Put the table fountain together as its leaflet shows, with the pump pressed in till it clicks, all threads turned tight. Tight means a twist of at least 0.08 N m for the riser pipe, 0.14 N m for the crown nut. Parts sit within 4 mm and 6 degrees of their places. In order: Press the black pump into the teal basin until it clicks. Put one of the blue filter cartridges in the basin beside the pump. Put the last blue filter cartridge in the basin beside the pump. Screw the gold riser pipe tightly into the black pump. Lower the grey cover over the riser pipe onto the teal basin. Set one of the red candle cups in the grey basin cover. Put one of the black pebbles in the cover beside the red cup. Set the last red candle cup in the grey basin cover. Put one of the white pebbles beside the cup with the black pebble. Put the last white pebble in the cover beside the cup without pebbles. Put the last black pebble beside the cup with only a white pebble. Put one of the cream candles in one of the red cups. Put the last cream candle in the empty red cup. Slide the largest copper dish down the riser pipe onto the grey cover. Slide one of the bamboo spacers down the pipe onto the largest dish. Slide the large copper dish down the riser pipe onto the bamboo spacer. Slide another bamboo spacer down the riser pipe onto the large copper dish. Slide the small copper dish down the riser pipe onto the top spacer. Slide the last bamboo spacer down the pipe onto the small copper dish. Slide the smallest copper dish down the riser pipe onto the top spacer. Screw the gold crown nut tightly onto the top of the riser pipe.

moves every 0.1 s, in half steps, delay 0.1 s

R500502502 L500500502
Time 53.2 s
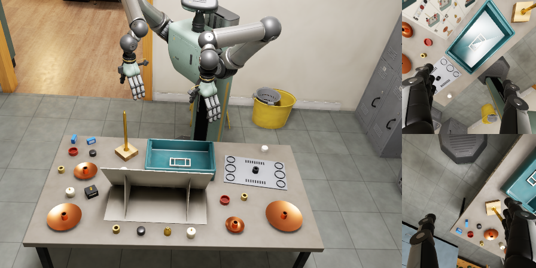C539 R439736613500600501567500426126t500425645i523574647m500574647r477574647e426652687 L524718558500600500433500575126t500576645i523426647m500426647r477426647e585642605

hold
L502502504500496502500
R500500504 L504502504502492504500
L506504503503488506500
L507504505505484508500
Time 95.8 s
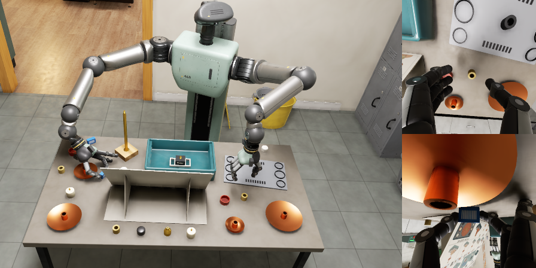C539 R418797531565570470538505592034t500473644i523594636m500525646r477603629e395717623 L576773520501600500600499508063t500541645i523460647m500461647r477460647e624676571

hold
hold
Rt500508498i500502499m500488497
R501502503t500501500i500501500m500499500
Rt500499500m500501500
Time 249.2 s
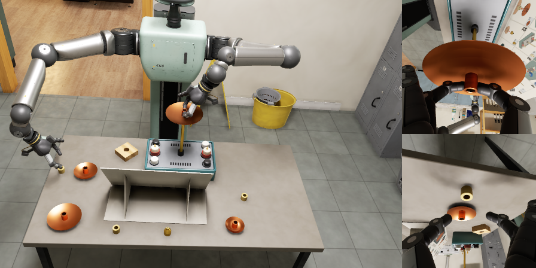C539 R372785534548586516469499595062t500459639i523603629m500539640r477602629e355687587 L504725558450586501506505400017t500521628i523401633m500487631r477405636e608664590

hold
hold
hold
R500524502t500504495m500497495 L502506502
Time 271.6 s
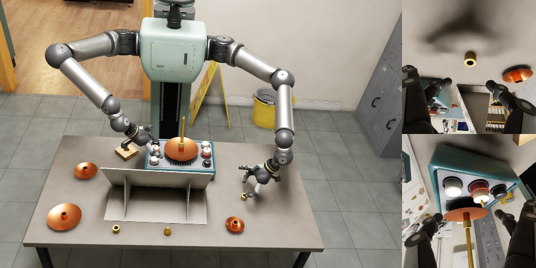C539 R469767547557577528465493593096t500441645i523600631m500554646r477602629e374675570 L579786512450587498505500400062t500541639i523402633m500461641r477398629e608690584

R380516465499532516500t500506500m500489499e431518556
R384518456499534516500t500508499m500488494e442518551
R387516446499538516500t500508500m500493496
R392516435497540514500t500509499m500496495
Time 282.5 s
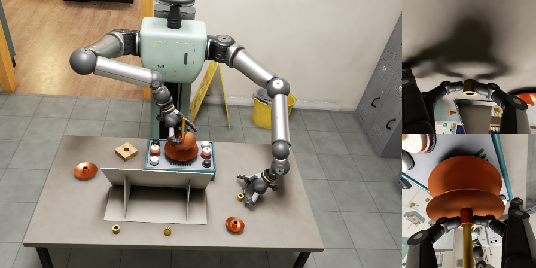C539 R505761558546586478545498589018t500478629i523584643m500513631r477578645e405671555 L580801512451587498506501400017t500518629i523397629m500484631r477397629e604699581

Rt500504498i500502499m500493496 Lt500503500i500500499m500497500
R498500502t500501500i500501500m500499500 Lt500506500m500493500
R498498502t500499500m500501500 Lt500510500i500499499m500490500
R496496502 Lt500512502m500489500
R491486507t500499499i500499500m500500499 Lt500512502i500501500m500489502
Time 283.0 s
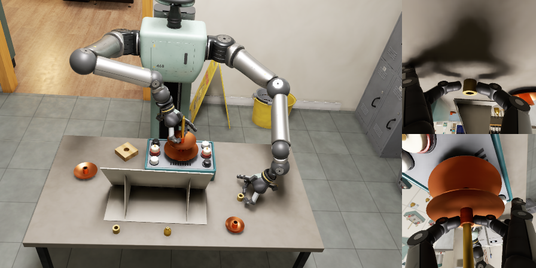C539 R505761558546586478545498589020t500477629i523585643m500515632r477578645e405670555 L580801512451587498506501400031t500525629i523400632m500476631r477397629e604699581

R481474508t500499499i500499501m500501499 Lt500512506i500497497m500489506
R460472506500498500500t500496500i500502499m500505500r500505498 L498498502t500510508i500498498m500489509
R438480500500494500500t500493501i500511493m500510500r500514492 Lt500507507
R408500486500490502500t500491501m500512500r500514492 Li500495496
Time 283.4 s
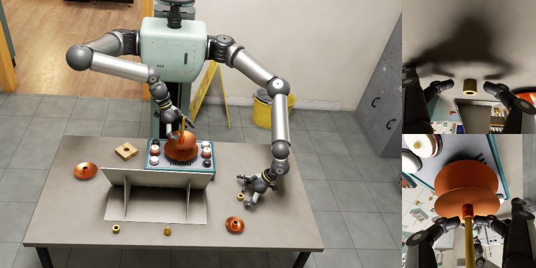C539 R499756559547586479544498590025t500475629i523586642m500517631r477581644e395668559 L580801512451587498506501400058t500538635i523401632m500462638r477397629e604698581

R385520474500486502500t500490504i500512491m500513500r500513491e367526564 L498496502i500496496
R373532471500484502500t500489508i500508493m500512504r500512491e363536581 L498482502i500497497m500500501
R373534469498482502500t500490510i500508494m500511507r500510492e375538589 L498464502
R375536469498480502500t500494507i500504497m500508507e396538592 L500442502
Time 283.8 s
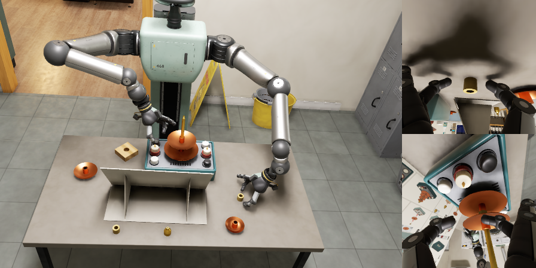C539 R474760554548586484534499594051t500463634i523597634m500532633r477597634e367675576 L580798512451587498506501400063t500540639i523398629m500460640r477397629e606696582

R375538469500478502500t500498502i500504496m500504504e417534588 L500430502t500501500
R375538469500478502500t500501498i500503497e439526578 L498448500t500501500
R373536467500478502500t500501498r500501499e450520569 L500476502
R377536469498480500500t500501498e465516557 L500496502500502500500
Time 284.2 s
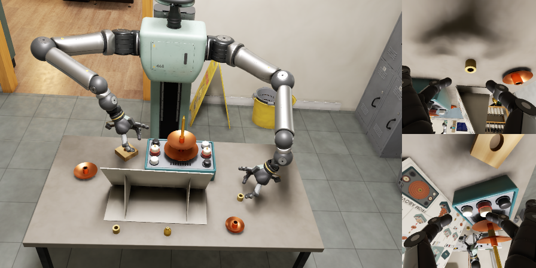C539 R447768547549587491519499598061t500460638i523602630m500538639r477602630e352681594 L580786512451587497506500400063t500541639i523397629m500460641r477397629e608690584

R375538469498480500500 L500500502
R375536467498480500500
R375536469500480500500
R381536470500484500500
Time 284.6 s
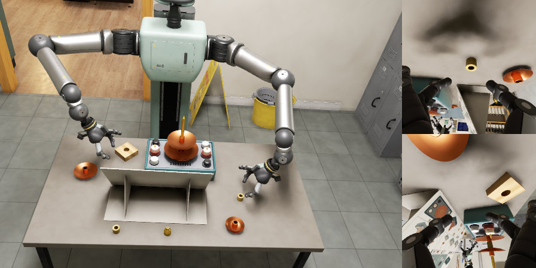C539 R420775540550586498504500600060t500461637i523603629m500538639r477602629e348684601 L580786512451587498505500400063t500541639i523397629m500460641r477397629e608690584

R395534473498488502500
R428534482498492502500
R459532492500494502500
R482520496
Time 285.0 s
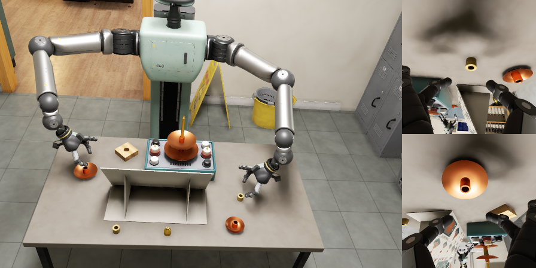C539 R401783535551586503495500600060t500461637i523603629m500538639r477602629e349686599 L579786512451587498505500400063t500541639i523397629m500460641r477397629e608690584

hold
R500502502
hold
hold
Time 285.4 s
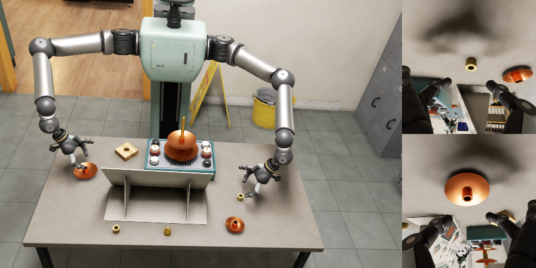C539 R399784535550587503494500600060t500461637i523603629m500538639r477602629e349686598 L580786512451587498505500400063t500541639i523397629m500460641r477397629e608690584

hold
R502500500
hold
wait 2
L494526501t500496495m500504495
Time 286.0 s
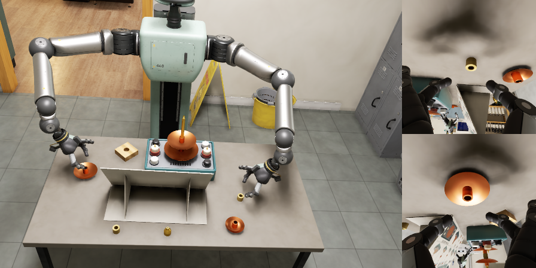C539 R399784535550587503495500600060t500461637i523603629m500538639r477602629e349686598 L580786512451587498505500400063t500541639i523397629m500460641r477397629e608690584

L488550499t500493491m500507491
L488554499t500490491m500509491
L488546497t500491494m500510495
L488538499m500510498
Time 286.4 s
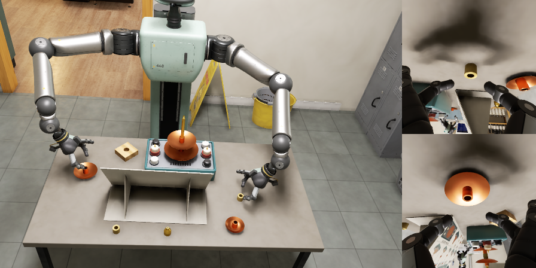C539 R399784534550587503495500600060t500461637i523603629m500538639r477602629e349686598 L577796512451587498505501400044t500532630i523397629m500470632r477397629e605696582

L490530499t500496499m500510499
L492520501t500497500m500506499
L496512500t500497501m500506500
Lt500495501m500505500
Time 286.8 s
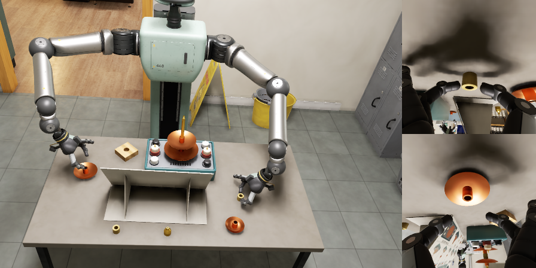C539 R399784535550587503494500600060t500461637i523603629m500538639r477602629e349686598 L575800511451587498505500400031t500528628i523397629m500479631r477397629e603699581

Lt500494501
L500502502
Lt500500499m500502499
Lt500499498i500503503m500507497r500503503
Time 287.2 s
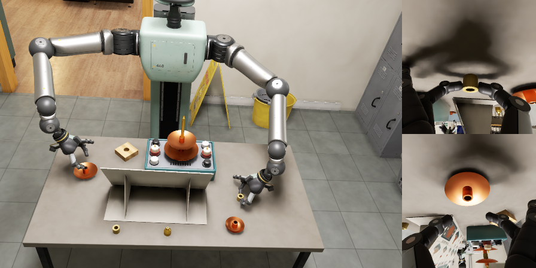C539 R399784535550587503495500600060t500461637i523603629m500538639r477602629e349686598 L575801511451587498505500400024t500523630i523397629m500482631r477397629e603699581

Lt500496497i500506505m500510495r500506505
Lt500495497i500506505m500510495r500506505
L500500502t500493498i500506505m500510496r500506505
Li500506505r500506505
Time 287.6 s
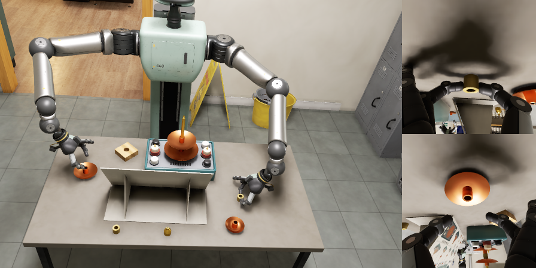C539 R399784535550587503495500600060t500461637i523603629m500538639r477602629e349686598 L575801511451587498505500400022t500524628i523401632m500484630r477403634e603699581

Li500506505r500506505
L500492502t500493497i500506505r500506504
L500476502i500507505r500504503
L495458507t500494497i500507505m500509496r500503502
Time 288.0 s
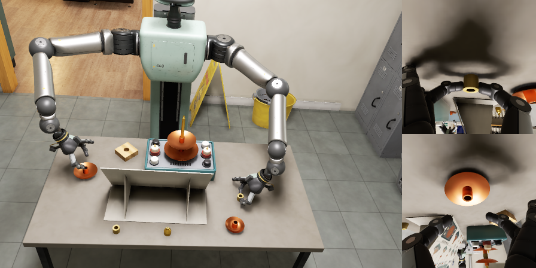C539 R399784534550587503495500600060t500461637i523603629m500538639r477602629e349686598 L575798511451587498505500400021t500523629i523407637m500484630r477410639e604697581

L481444514r500503502
L462432525i500504503r500501501
L441422539r500501501
L430418548i500501500
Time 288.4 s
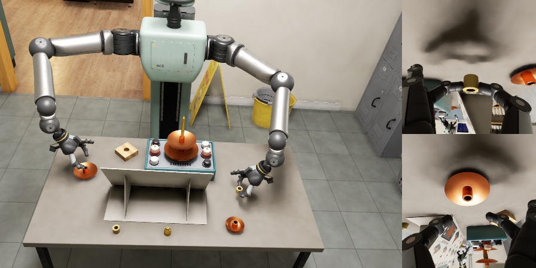C539 R399784535550587503494500600060t500461637i523603629m500538639r477602629e349686598 L569786515451587497506500400021t500523629i523412640m500484630r477411640e611690588

L424416553r500500499
L423416555t500493497i500499499m500510495r500499499
L422418553r500501500
L422418553r500505503e510470517
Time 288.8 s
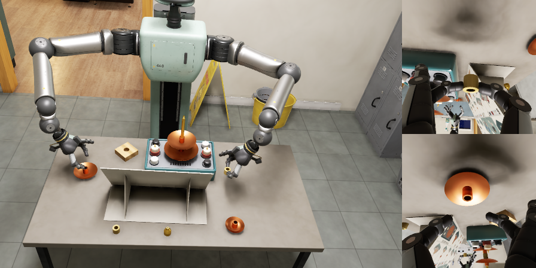C539 R399784535550587503495500600060t500461637i523603629m500538639r477602629e349686598 L553768526451587497506500400021t500523629i523416643m500484630r477412640e617684596

L422416553e505466512
L423418555
L423418555
L422418553
